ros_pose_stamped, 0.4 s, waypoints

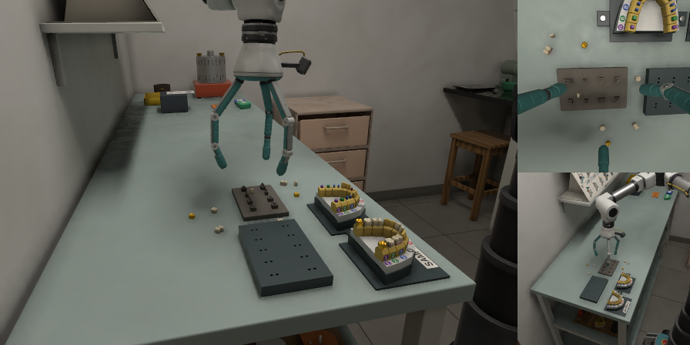R 512 -105 92, 5 8 -100, 45 89 10, 109, tips 0 -63 200, 53 30 200, -52 30 200. Base. Camera 606 518 311, -15 -92 -36, -99 16 -1
pose: {position: {x: 0.5115, y: -0.1052, z: 0.0918}, orientation: {x: 0.233, y: 0.971, z: 0.046, w: 0.016}}
gripper: {position: 0.1093}
thumb: {thumb_x: 0.0000, thumb_y: -0.0627, thumb_z: 0.2001}
index: {index_x: 0.0526, index_y: 0.0304, index_z: 0.1998}
middle: {middle_x: -0.0518, middle_y: 0.0297, middle_z: 0.1995}
base: {forward: 0.0000, left: 0.0000, turn_left: 0.000}

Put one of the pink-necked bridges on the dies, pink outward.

pose: {position: {x: 0.4439, y: -0.1913, z: 0.0503}, orientation: {x: 0.240, y: 0.971, z: 0.004, w: 0.002}}
gripper: {position: 0.0752}
thumb: {thumb_x: 0.0000, thumb_y: -0.0451, thumb_z: 0.2001}
index: {index_x: 0.0362, index_y: 0.0207, index_z: 0.1963}
middle: {middle_x: -0.0349, middle_y: 0.0200, middle_z: 0.1945}
base: {forward: -0.0001, left: 0.0000, turn_left: 0.000}
